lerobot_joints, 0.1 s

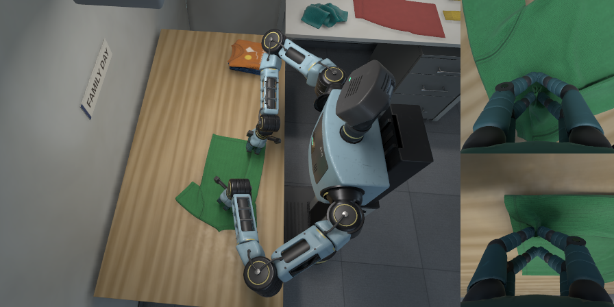R joints 86 53 -124 138 43 -71 14, 320 -170 816, 24 -3 -97, 11 99 0, 0, tips 18 -10 128, 19 7 128, -19 5 127, -19 -5 128. L joints 74 40 -101 116 -123 69 -45, 414 83 826, 21 -11 -97, -61 -79 -4, 0, tips 19 4 131, 19 -5 133, -19 -9 132, -19 7 131. Torso joints 699. Base. Camera 375 468 2039, 3 -44 -90, -100 -6 0
{"right_j1.pos": 85.6, "right_j2.pos": 53.0, "right_j3.pos": -124.4, "right_j4.pos": 138.4, "right_j5.pos": 43.1, "right_j6.pos": -71.1, "right_j7.pos": 14.1, "right_grip.pos": 0, "right_thumb_x.pos": 18.1, "right_thumb_y.pos": -9.6, "right_thumb_z.pos": 128.3, "right_index_x.pos": 18.6, "right_index_y.pos": 6.8, "right_index_z.pos": 128.4, "right_middle_x.pos": -18.6, "right_middle_y.pos": 4.8, "right_middle_z.pos": 127.5, "right_ring_x.pos": -18.6, "right_ring_y.pos": -4.9, "right_ring_z.pos": 127.9, "left_j1.pos": 73.8, "left_j2.pos": 40.3, "left_j3.pos": -100.8, "left_j4.pos": 116.2, "left_j5.pos": -122.5, "left_j6.pos": 68.7, "left_j7.pos": -45.0, "left_grip.pos": 0, "left_thumb_x.pos": 18.6, "left_thumb_y.pos": 3.7, "left_thumb_z.pos": 131.1, "left_index_x.pos": 18.6, "left_index_y.pos": -5.3, "left_index_z.pos": 132.6, "left_middle_x.pos": -18.6, "left_middle_y.pos": -9.0, "left_middle_z.pos": 132.1, "left_ring_x.pos": -18.6, "left_ring_y.pos": 7.4, "left_ring_z.pos": 130.9, "t1.pos": 699.4, "forward.pos": 0.0, "left.pos": 0.0, "turn_left.pos": 0.0}

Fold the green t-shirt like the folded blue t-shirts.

{"right_j1.pos": 85.7, "right_j2.pos": 53.5, "right_j3.pos": -124.4, "right_j4.pos": 137.6, "right_j5.pos": 44.5, "right_j6.pos": -69.7, "right_j7.pos": 12.7, "right_grip.pos": 0, "right_thumb_x.pos": 18.1, "right_thumb_y.pos": 10.3, "right_thumb_z.pos": 117.3, "right_index_x.pos": 18.6, "right_index_y.pos": -23.2, "right_index_z.pos": 107.4, "right_middle_x.pos": -18.6, "right_middle_y.pos": -21.8, "right_middle_z.pos": 108.4, "right_ring_x.pos": -18.6, "right_ring_y.pos": 22.2, "right_ring_z.pos": 108.7, "left_j1.pos": 73.5, "left_j2.pos": 39.8, "left_j3.pos": -100.8, "left_j4.pos": 114.8, "left_j5.pos": -121.3, "left_j6.pos": 68.2, "left_j7.pos": -46.1, "left_grip.pos": 0, "left_thumb_x.pos": 18.6, "left_thumb_y.pos": -22.1, "left_thumb_z.pos": 113.9, "left_index_x.pos": 18.6, "left_index_y.pos": 33.5, "left_index_z.pos": 101.7, "left_middle_x.pos": -18.6, "left_middle_y.pos": 30.2, "left_middle_z.pos": 102.7, "left_ring_x.pos": -18.6, "left_ring_y.pos": -29.4, "left_ring_z.pos": 103.5, "t1.pos": 699.3, "forward.pos": 0.0, "left.pos": 0.0, "turn_left.pos": 0.0}
